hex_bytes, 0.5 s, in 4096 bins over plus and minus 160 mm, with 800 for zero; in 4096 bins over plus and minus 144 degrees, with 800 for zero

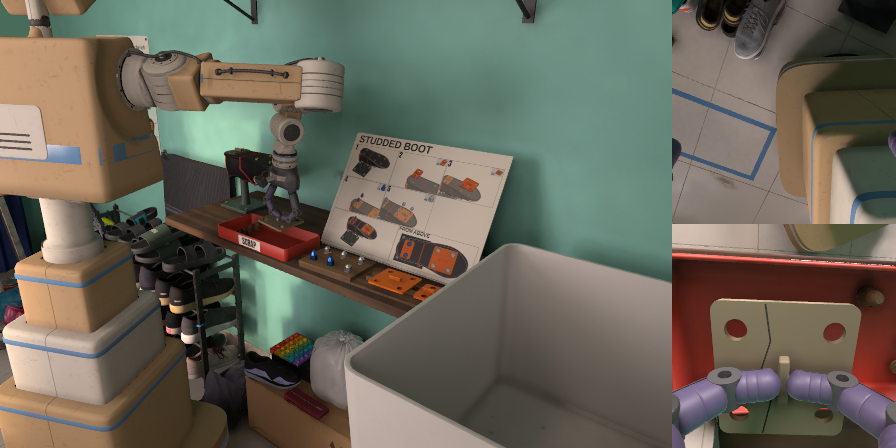R -135 448 1221, -10 99 10, -77 -14 63, 2, tips 0 -10 129, 0 9 130. L -741 542 1418, 0 100 0, 97 0 -25, 126, tips 0 75 146, 0 -74 147. Base. Camera 1269, 0 35 94, 100 0 0

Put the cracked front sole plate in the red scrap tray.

8277A785981B803802FFF800800800800800800800800800800800800000800800800800800800800800800
